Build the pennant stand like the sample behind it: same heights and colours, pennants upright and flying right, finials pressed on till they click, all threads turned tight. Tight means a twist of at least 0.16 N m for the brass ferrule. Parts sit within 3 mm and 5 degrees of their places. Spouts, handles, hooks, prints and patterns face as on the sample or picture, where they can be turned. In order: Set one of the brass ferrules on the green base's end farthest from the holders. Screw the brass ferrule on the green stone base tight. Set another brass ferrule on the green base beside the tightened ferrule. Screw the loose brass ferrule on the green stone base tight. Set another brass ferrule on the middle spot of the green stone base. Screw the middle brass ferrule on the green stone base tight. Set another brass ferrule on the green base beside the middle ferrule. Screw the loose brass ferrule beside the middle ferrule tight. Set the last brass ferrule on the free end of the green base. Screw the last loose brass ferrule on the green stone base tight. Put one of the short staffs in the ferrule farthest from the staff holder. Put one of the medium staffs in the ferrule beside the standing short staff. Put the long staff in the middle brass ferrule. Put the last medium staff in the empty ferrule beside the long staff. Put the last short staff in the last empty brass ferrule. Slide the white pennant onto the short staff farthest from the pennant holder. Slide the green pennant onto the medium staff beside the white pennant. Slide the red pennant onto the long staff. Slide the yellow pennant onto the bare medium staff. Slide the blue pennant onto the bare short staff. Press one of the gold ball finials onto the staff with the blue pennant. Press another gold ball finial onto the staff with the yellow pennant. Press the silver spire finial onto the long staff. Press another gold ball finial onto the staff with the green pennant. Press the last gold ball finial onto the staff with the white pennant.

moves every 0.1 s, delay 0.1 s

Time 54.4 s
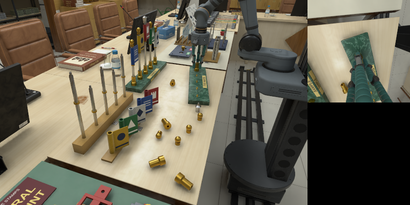C531 R569617559501600501589499546026e610506540

R500500500499444500500
R500500500499444500500
R500500500499444499500
R500500500500444500500
R500500500500444500500
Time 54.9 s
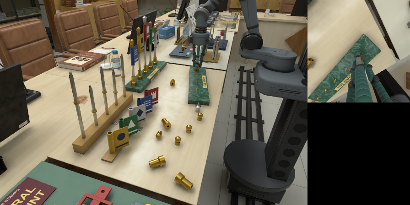C531 R569617558500600501505499600026e612506543

R500500500499444500500
R500500501499444499500
R500500501499444499500
R500500500500444499500
R500500499500444500500
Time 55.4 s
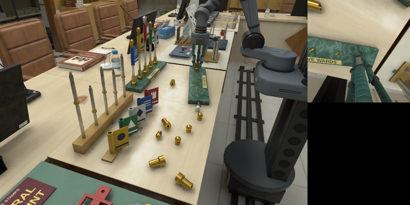C531 R569617559501600500423500564026e613506546

R500500499499444500500
R500500500499444500500
R500500501499446499500
R500500500500453500500
R500500500500464500489
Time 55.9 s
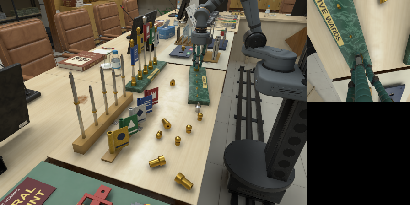C531 R569617559501600500408501461026e614507549

hold
R499500500500500500500
R500500500500517500500
R500500499500530500500
R500500499500542500493
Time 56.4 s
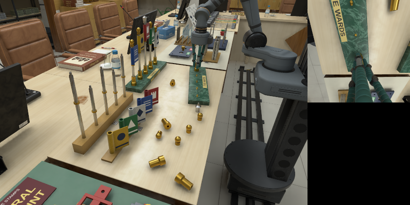C531 R569617559500600501408501462021e614507549

R500500499500551500500
R500500499500556501500
R500500499500556501500
R500500499500556500500
R500500499500556500500
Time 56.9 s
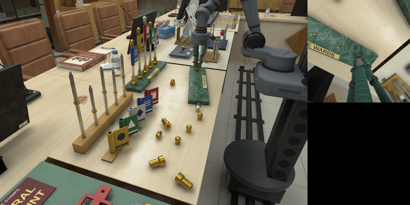C531 R569617559500600500421500562020e613507546

R500500499500556500500
R500500499500556500500
R500500499500556500500
R500500499501556500500
R500500499501556500500
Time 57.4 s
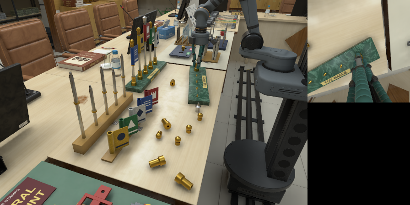C531 R569617559501600500503500600020e612506544

R500500499501557501500
R500500499500557501500
R500500499500556500500
R500500499500556500500
R500500499501556500500
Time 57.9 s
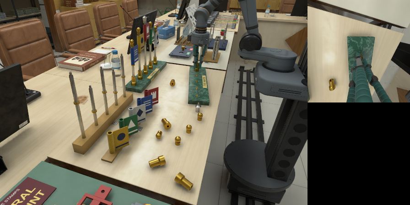C531 R569617559501600500588499548020e610506541

R500500499501556500500
R500500499500556500500
R500500499501556501500
R500500499501556501500
R500500499501556500500
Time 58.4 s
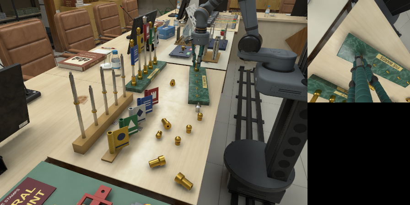C531 R569617559500600501580500440020e608506536

R500500499500556500500
R500500499500556500500
R500500499500555500500
R500500499500547500500
R500500499500536500500
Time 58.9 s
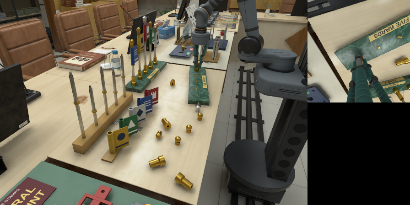C531 R569617559500600500502500400020e606506533

R500500499500521500500
hold
hold
hold
R500500499500497500510
R500500499500492500507
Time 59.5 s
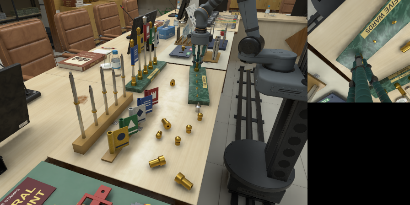C531 R569617559500600500476500403020e606507532

R500500499500482500500
R500500500500472500500
R500500501500460500500e504498508
R501500501500451500500
R501500501499447500500
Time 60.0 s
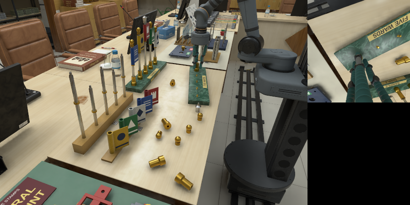C531 R569617558500600501517501401027e606506533

R500500499499447499500
R500500499499447499500
R500500500499447500500
R500500501499447500500
R500500500500447500500
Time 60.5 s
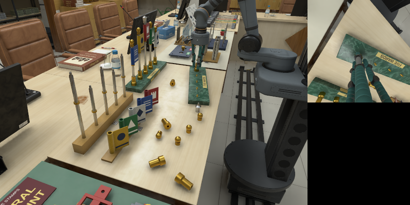C531 R569617559501600500595499468027e608506538

R500500500499446500500
R500500500499447500500
R500500501499447500500
R500500500499447500500
R500500500499447500500
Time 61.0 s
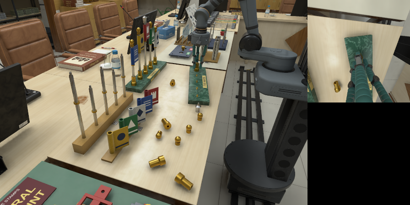C531 R569618559500600501584499554027e610506540

R500500500500447500500
R500500500500447499500
R500500500500447499500
R499500500499446500500
R499500500499446500500
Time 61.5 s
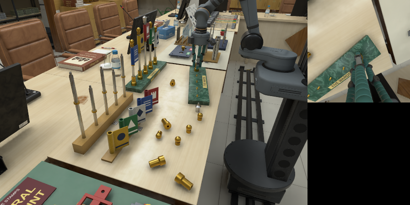C531 R569617559501600501502499600027e611506543

R500500500499447499500
R500500500500447499500
R500500500500447500500
R500500500499447500500
R500500500499447500500
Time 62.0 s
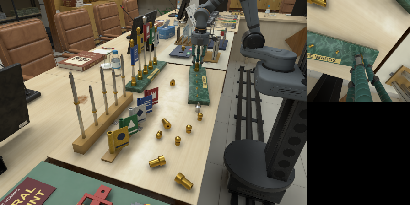C531 R569617558500600501412500548027e613507547

R500500500499448499500
R500500500500455499500
R500500500500466500500
R500500500500481500500
R500500500500493500500
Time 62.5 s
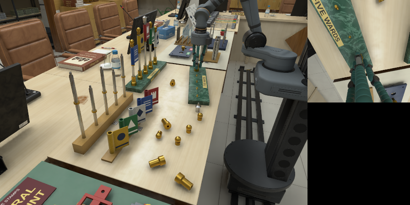C531 R569617558501600501404501471027e614507548

hold
hold
R500500500500503500484
R500500500500508500500
R500500500500517500500
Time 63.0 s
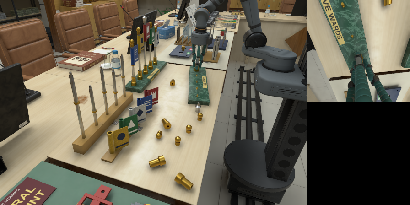C531 R569617559501600501404501472025e613507548

R500500500500528501500
R500500499500540501500
R500500499500548500500
R500500499500552500500
R500500499500553500500
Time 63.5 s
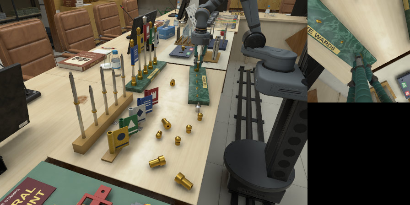C531 R569618559500600501407500537020e613507547

R500500499500553500500
R500500499500552500500
R500500499500552501500
R500500499501553501500
R500500499501553500500
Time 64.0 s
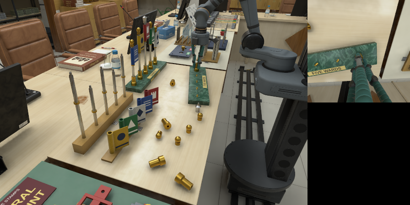C531 R569618559500600500478500598020e612506544

R500500499500553500500
R500500499500552500500
R500500499501552500500
R500500499501553500500
R500500499501553500500
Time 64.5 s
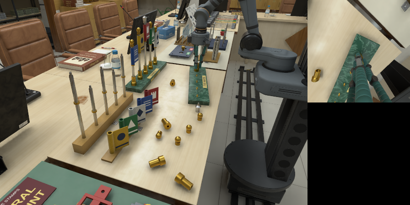C531 R569618559501600500568499573020e610506541

R500500499501553501500
R500500499501553501500
R500500499500553500500
R500500499500552500500
R500500499501552500500
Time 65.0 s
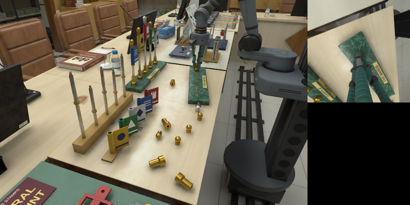C531 R569618559501600500600499494020e608506538

R500500499501552500500
R500500499501548500500
R500500499501542500500
R500500499501535500500
R500500499501530500500
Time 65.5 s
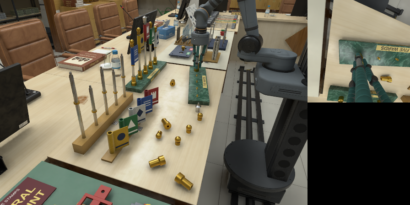C531 R569618559500600500558500418020e607506535

R500500499500525500500
R500500499500521500500
R500500499500517500500
R500500499500514500500
R500500499500512500500
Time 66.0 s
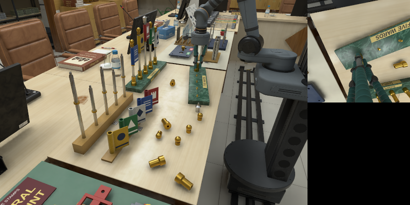C531 R569618559500600500514500401020e606506533

R500500499500509500500
R500500499500507500500
R500500499500505500500
R500500499500504500500
R500500499500503500500
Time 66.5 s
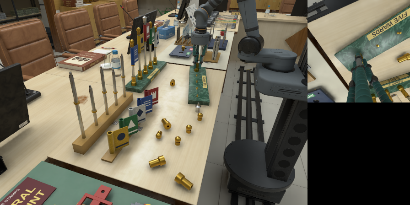C531 R569618559501600500500500400020e606506533

R500500499500503500500
hold
hold
R500500499500501500516
hold
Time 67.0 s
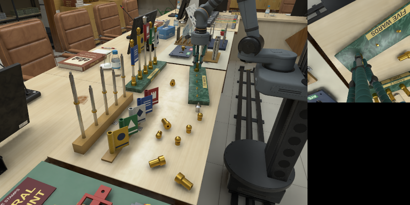C531 R569618559501600500497500400020e606506533

hold
hold
hold
hold
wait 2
R500490500
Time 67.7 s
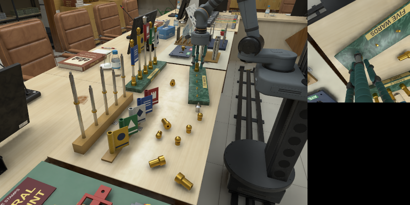C531 R569618559501600500496500400036e606506533

R500481499500498500506
R495476496500492500500
R489478491500484500500
R481487486500473500500e498500498
R476497481500465499500e490503501
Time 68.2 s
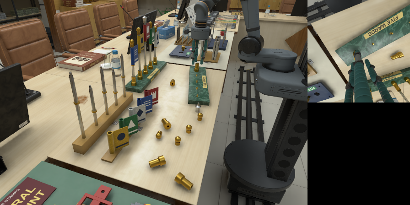C531 R566608556500600501513501401042e609505529

R474503479499462499500e484504500
R473504479499461500500
R474505479499461501500
R475506479499461501500
R475506479499461500500
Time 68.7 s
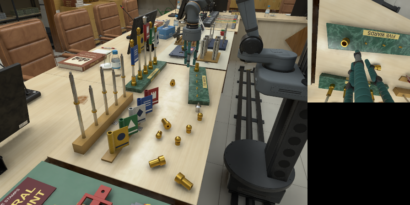C531 R552610545501600500575500434042e599508529

R474506480499461500500
R474506480499462501500
R474506480499462501500
R475506480500462501500
R477505481500465501500
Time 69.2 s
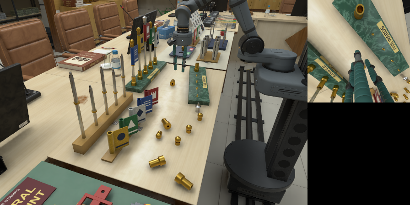C531 R538613534501600500600499500042e588513526

R482504485499472501500
R487503490499481500500
R493502495499490500500
R497501498500496501500
R499499500500499501500
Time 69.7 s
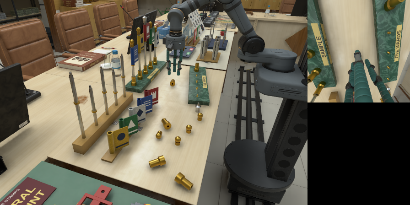C531 R531615528501600500593499537042e583516524

R500499500
hold
hold
R500505501
R500510503
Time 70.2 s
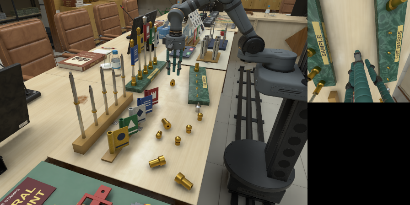C531 R531615528500600500593500538042e583516524

R500518504500501500500
R500522504
R500522502
R500518501
R500514500
